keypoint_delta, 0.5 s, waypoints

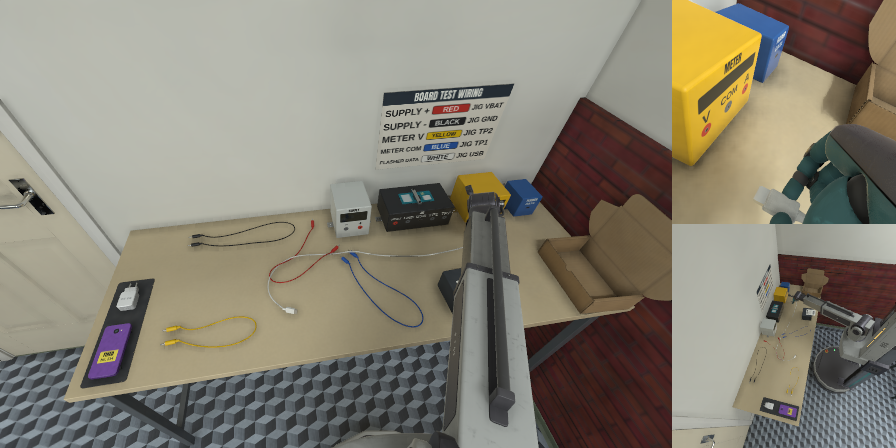R 474 784 717, -18 95 27, 98 15 14, 0, tips 18 35 104, 19 59 104, 7 33 70, -8 29 64, -17 31 57. Base. Head 0 46. Camera 849, 0 72 69, 100 0 0

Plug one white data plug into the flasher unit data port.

R534498502502500500502499499t502516490i503484489m500500500r500500499l501499501 B500500500 E499500
